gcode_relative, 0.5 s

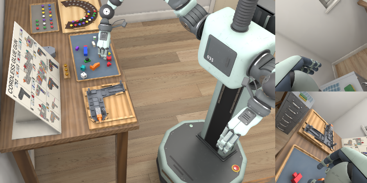R 379 -438 74, 0 0 -100, 71 71 0, 15, tips 13 20 104, 12 59 105, 6 37 63, -9 34 55. L 418 308 306, 0 0 -100, -100 0 0, 81, tips 13 10 103, 18 -89 104, 3 -89 105, -11 -90 102. Base. Camera 1007 569 1096, -44 -53 -73, -80 60 4

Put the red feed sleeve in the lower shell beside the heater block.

T1 G91 G1 X-28.7 Y-35.7 Z-3.0 A0.2 B0.4 C8.9 S15.0
T2 G91 G1 X0.0 Y-0.8 Z0.2
